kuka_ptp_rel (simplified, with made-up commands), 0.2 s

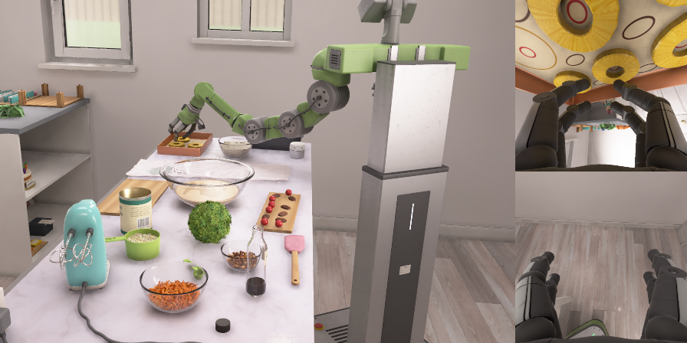R joints 25 -16 92 85 113 156 -157, 479 -380 1150, 64 -30 -71, -42 -91 0, 126, tips 18 -74 147, 18 74 147, -18 74 147, -18 -74 147. L joints 28 47 13 58 150 98 59, 719 541 961, 52 29 -81, -46 89 2, 31, tips 18 24 146, 18 -23 146, -18 -22 146, -18 22 146. Torso joints 634. Base. Camera -1472 1184 1519, 86 -40 -30, -42 -91 3

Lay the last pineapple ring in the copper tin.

R: PTP_REL {A1 -0.08, A2 -0.05, A3 0.08, A4 -0.02, A5 -0.08, A6 0.01, A7 0.00}
L: PTP_REL {A1 2.42, A2 1.15, A3 2.05, A4 -0.83, A5 -1.34, A6 4.50, A7 -9.96}
L: GRIP(31.8)
L: SET_ring({ring_x 0.0, ring_y 1.0, ring_z 0.7})
